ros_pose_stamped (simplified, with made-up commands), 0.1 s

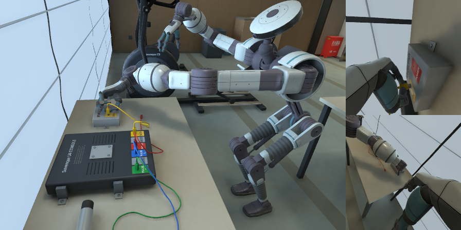R 602 -383 290, 0 0 -100, 87 50 0, 119, tips 21 -14 152, 30 130 154, 6 130 154. L 1008 21 72, 13 83 -54, -99 9 -10, 1, tips 24 -42 133, 27 -71 136, 9 -56 79. Base. Camera 947 1106 635, -22 -85 -48, -97 22 5
right_pose: {position: {x: 0.6022, y: -0.3826, z: 0.2898}, orientation: {x: 0.501, y: 0.865, z: 0.000, w: 0.001}}
right_gripper: {position: 0.1190}
right_thumb: {thumb_x: 0.0213, thumb_y: -0.0137, thumb_z: 0.1519}
right_index: {index_x: 0.0299, index_y: 0.1296, index_z: 0.1536}
right_middle: {middle_x: 0.0058, middle_y: 0.1303, middle_z: 0.1545}
left_pose: {position: {x: 1.0080, y: 0.0215, z: 0.0721}, orientation: {x: -0.609, y: 0.632, z: 0.289, w: 0.382}}
left_gripper: {position: 0.0015}
left_thumb: {thumb_x: 0.0243, thumb_y: -0.0418, thumb_z: 0.1334}
left_index: {index_x: 0.0272, index_y: -0.0715, index_z: 0.1357}
left_middle: {middle_x: 0.0090, middle_y: -0.0559, middle_z: 0.0788}
base: {forward: 0.0000, left: 0.0000, turn_left: 0.000}

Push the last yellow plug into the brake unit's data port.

right_pose: {position: {x: 0.6031, y: -0.3825, z: 0.2894}, orientation: {x: 0.501, y: 0.865, z: 0.000, w: 0.001}}
right_thumb: {thumb_x: 0.0212, thumb_y: -0.0135, thumb_z: 0.1519}
right_index: {index_x: 0.0300, index_y: 0.1295, index_z: 0.1536}
right_middle: {middle_x: 0.0057, middle_y: 0.1302, middle_z: 0.1545}
left_pose: {position: {x: 1.0092, y: 0.0234, z: 0.0581}, orientation: {x: -0.608, y: 0.633, z: 0.290, w: 0.382}}
left_gripper: {position: 0.0000}
left_thumb: {thumb_x: 0.0296, thumb_y: -0.0649, thumb_z: 0.1214}
left_index: {index_x: 0.0326, index_y: -0.0484, index_z: 0.1198}
left_middle: {middle_x: 0.0090, middle_y: -0.0560, middle_z: 0.0788}
base: {forward: 0.0002, left: 0.0002, turn_left: 0.000}
